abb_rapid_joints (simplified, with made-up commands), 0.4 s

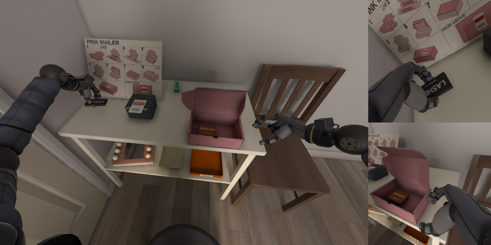R joints 14 74 -18 121 84 -38 36, 483 -234 863, 4 63 -78, 99 10 13, 55, tips 15 12 124, 24 82 125, 6 82 125, -10 40 66, -22 39 60. L joints 52 55 -31 70 55 -69 9, 642 507 825, -1 0 -100, -99 -15 1, 40, tips 15 -20 124, 24 -75 125, 6 -75 125, -10 -40 60, -21 -40 54. Torso joints 561. Base. Head 6 47. Camera 130 9 1272, 68 7 -73, 10 -99 0
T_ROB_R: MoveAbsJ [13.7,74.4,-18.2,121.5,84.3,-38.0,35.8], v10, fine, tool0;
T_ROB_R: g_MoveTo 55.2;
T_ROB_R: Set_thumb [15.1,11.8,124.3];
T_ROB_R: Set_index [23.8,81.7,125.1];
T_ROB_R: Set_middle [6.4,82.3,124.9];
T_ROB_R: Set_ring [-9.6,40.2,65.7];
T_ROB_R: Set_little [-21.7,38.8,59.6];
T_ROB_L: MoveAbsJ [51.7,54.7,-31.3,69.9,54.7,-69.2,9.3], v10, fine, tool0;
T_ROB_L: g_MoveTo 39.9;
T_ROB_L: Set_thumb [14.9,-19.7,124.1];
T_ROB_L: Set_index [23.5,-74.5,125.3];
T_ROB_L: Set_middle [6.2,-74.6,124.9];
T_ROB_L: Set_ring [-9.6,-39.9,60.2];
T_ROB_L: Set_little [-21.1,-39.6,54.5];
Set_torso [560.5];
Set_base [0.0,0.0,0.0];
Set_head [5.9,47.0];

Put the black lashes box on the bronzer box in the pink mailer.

T_ROB_R: MoveAbsJ [13.7,74.5,-18.1,121.5,84.4,-38.0,35.8], v10, fine, tool0;
T_ROB_R: g_MoveTo 55.1;
T_ROB_R: Set_thumb [15.0,11.6,124.3];
T_ROB_R: Set_index [23.7,81.8,125.1];
T_ROB_R: Set_middle [6.4,82.5,124.8];
T_ROB_R: Set_ring [-9.7,40.4,65.1];
T_ROB_R: Set_little [-21.5,38.7,59.6];
T_ROB_L: MoveAbsJ [51.6,56.3,-31.9,87.4,54.3,-76.8,19.8], v300, fine, tool0;
T_ROB_L: g_MoveTo 25.1;
T_ROB_L: Set_thumb [16.0,-32.1,122.0];
T_ROB_L: Set_index [22.9,-68.0,124.4];
T_ROB_L: Set_middle [6.1,-68.0,123.1];
T_ROB_L: Set_ring [-9.6,-40.9,57.2];
T_ROB_L: Set_little [-21.1,-40.6,52.5];
Set_head [5.8,47.0];
